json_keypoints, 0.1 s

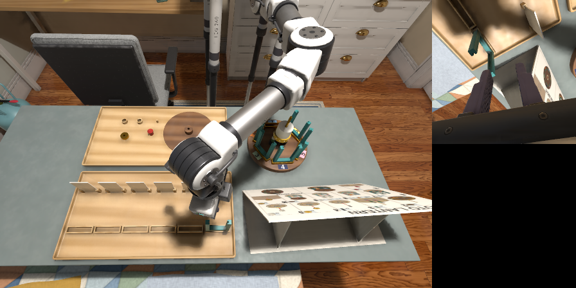R 836 -250 983, 0 18 -98, -92 39 7, 33. Base. Camera 984 -285 1509, -50 9 -86, 14 99 2
{"arm": {"points": [836.1, -271.2, 1101.4, 859.9, -260.0, 981.4, 811.8, -239.3, 985.3]}, "base": [0.0, 0.0, 0.000]}

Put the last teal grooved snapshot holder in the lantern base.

{"arm": {"points": [863.6, -294.4, 1082.8, 890.7, -275.3, 964.6, 839.1, -265.9, 965.9]}, "base": [0.1, 0.0, -0.001]}
